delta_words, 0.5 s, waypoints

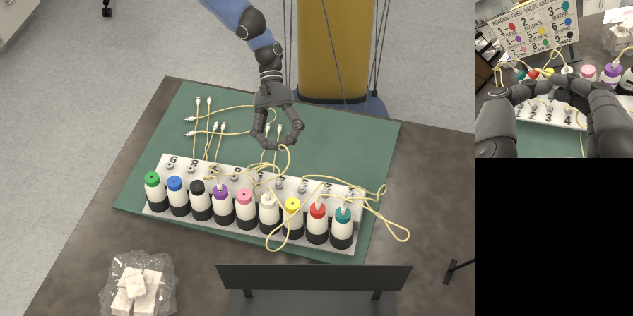R -1 1315 1123, 4 48 -87, -93 33 14, 0, tips 0 -15 159, 15 2 160, -15 11 160. Base. Camera 1548, -6 77 64, 100 8 0

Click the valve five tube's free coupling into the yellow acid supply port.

R right 36 down 24 near 83 tipnear 22 cw 13 tipleft 19 open 1t500514490i500490493m500487493 B500500500
